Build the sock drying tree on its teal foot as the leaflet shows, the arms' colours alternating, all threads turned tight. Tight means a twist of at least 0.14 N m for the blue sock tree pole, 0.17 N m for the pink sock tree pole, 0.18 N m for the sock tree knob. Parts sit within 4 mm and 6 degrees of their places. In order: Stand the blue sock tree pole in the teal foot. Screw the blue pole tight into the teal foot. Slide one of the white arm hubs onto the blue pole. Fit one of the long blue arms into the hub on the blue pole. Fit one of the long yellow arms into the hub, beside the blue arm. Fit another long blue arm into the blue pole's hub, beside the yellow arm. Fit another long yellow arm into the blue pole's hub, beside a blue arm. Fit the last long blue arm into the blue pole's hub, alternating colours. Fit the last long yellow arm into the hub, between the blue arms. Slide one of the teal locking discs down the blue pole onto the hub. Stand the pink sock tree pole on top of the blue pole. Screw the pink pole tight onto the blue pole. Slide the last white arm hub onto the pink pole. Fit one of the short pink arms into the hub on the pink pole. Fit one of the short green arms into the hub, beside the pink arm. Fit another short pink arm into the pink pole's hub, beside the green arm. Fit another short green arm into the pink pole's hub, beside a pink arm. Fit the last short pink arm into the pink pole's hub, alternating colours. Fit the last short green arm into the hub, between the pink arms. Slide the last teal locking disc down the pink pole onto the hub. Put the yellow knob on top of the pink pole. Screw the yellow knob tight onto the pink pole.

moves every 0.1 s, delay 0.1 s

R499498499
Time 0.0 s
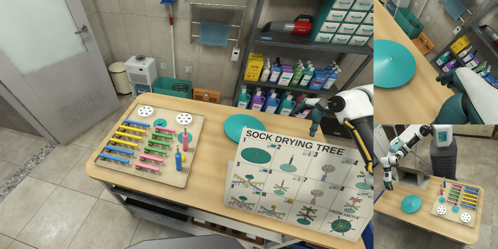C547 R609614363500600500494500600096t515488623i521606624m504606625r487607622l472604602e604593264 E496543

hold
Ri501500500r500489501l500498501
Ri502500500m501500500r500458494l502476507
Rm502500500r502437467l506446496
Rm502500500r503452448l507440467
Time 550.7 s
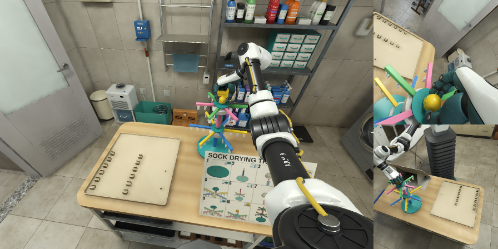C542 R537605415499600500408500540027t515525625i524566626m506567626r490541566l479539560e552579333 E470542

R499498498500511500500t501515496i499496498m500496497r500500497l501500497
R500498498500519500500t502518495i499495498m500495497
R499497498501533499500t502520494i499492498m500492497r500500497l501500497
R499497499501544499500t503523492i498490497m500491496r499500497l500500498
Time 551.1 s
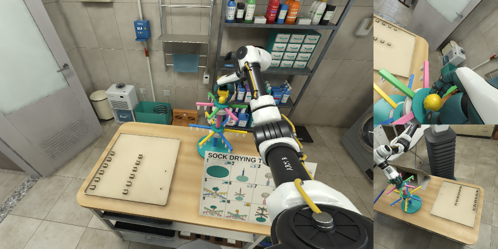C542 R537605415500600500417500555024t514527624i524566625m506566624r491541563l479539557e554583331 E470542

R499497498501552500500t503522493l500500498
R499497499500554501500t503523493i498489497m499489497r500500497l500500498
R499497499500556500500l501501498
R499497499500557500500t503522493i499490497m499490497r500501497l500501498
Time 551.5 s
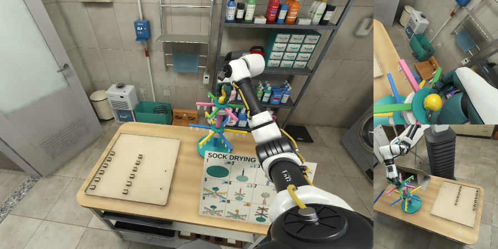C542 R537605415500600500470500595023t514527624i523565625m506566625r490540560l479540554e558594324 E470542

R499497499500557499500t503520494i499491498m500491497l500501498
R499497499500558499500t503518495i499492498m500492497r500501498l500501498
R499497499499558499500t504517495i499494498m500493497
R500497498499558499500t506516496i499495498r500501499l500501499
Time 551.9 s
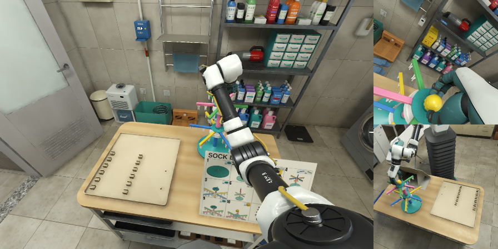C542 R537605416499600501543500590023t512527624i524564625m506566625r490542557l479541552e541600325 E470542

R500497498499556499500t507515497i499496499
R500497498499554499500r499501499
R500497497500540499500t508515496
R500497496500522499500
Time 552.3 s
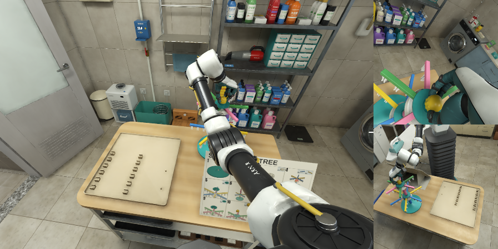C542 R538605415500600500592500539023t511527624i525565625m506566625r490542556l478542551e523591331 E470542

Rt509514496m500494498
Rt509513497i498494498
Rt509512497
R499497499500499500500t506509498i499496499m499496499
R499497499500497500500t502503500i500499500m500499500
